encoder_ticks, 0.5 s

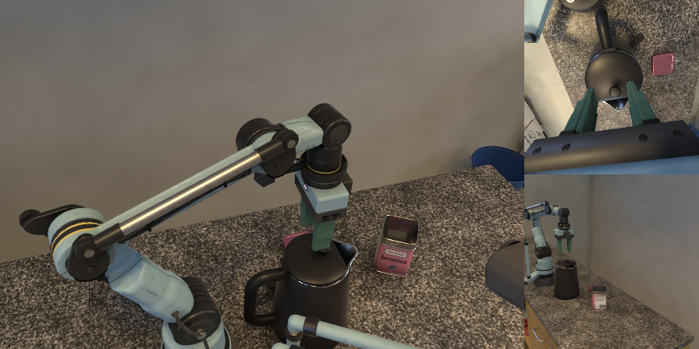R joints 33 -27 77 0 90 12, 193 -124 277, 0 1 -100, 70 71 0, 44. Camera -309 -300 862, 66 36 -66, 49 -87 0
2422,1744,2920,2051,3076,2179,44

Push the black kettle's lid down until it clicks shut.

2438,1820,3081,2050,3073,2163,44
